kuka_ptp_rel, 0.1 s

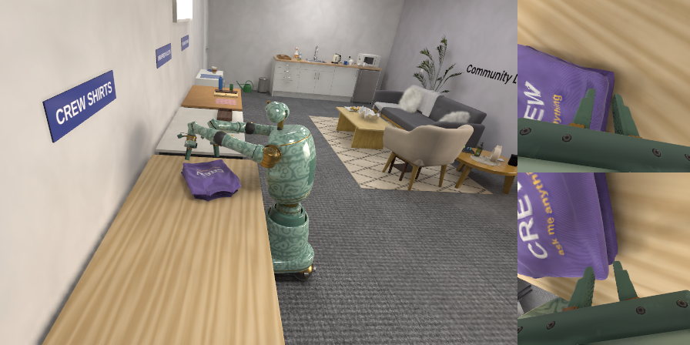R joints 102 -3 -73 57 139 -121 54, 549 78 900, -27 24 -93, 71 -61 -36, 29. L joints 118 6 -118 39 138 -122 115, 687 233 900, -5 45 -89, 71 -61 -35, 27. Torso joints 179. Base. Camera -349 1756 1781, 29 -84 -46, -92 -37 9

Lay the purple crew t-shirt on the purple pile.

R: PTP_REL {A1 0.70, A2 -0.12, A3 -0.12, A4 -0.47, A5 0.45, A6 -0.67, A7 0.22}
L: PTP_REL {A1 0.17, A2 -0.18, A3 0.48, A4 -0.89, A5 0.03, A6 0.05, A7 -0.55}
